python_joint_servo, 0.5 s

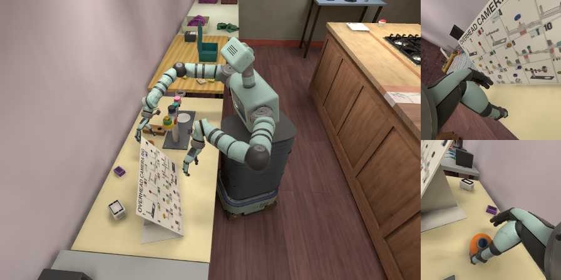R joints 103 47 -95 74 120 -34 35, 662 -44 873, -16 39 -91, 93 38 0, 78, tips 13 -6 104, 17 85 106, 3 84 105. L joints 97 86 -75 131 108 -120 145, 476 297 939, -5 5 -100, -77 -64 1, 59, tips 13 -3 105, 18 -75 105, 3 -75 106. Torso joints 160. Base. Camera 571 947 1762, -20 -68 -70, -96 29 -1
right.servo_j([1.791, 0.825, -1.659, 1.289, 2.091, -0.592, 0.608])
right.gripper.move(0.078)
right.move_thumb(0.013, -0.006, 0.104)
right.move_index(0.017, 0.085, 0.106)
right.move_middle(0.003, 0.084, 0.105)
left.servo_j([1.691, 1.497, -1.311, 2.285, 1.877, -2.091, 2.535])
left.gripper.move(0.059)
left.move_thumb(0.013, -0.003, 0.105)
left.move_index(0.018, -0.075, 0.105)
left.move_middle(0.003, -0.075, 0.106)
torso.move(0.160)
base.move(0.000, 0.000, 0.000)

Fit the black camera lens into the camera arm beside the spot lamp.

right.servo_j([1.750, 0.804, -1.659, 1.272, 2.060, -0.558, 0.592])
right.gripper.move(0.077)
right.move_thumb(0.013, -0.005, 0.104)
right.move_index(0.017, 0.084, 0.106)
right.move_middle(0.003, 0.083, 0.105)
left.gripper.move(0.060)
